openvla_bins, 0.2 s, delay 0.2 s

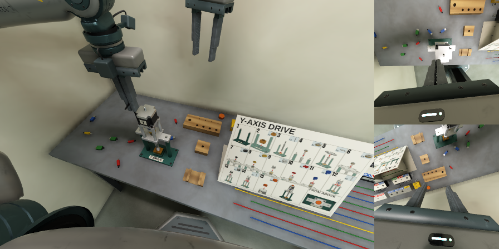R 56 -242 475, -1 64 76, -73 -53 44, 60. L -166 -56 425, 0 64 77, 98 14 -11, 3. Base. Head 9 50. Camera 1398, 0 -64 -77

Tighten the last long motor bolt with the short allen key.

128 128 128 128 128 128 120 127 128 128 130 72 62 1 128 128 128 128 128
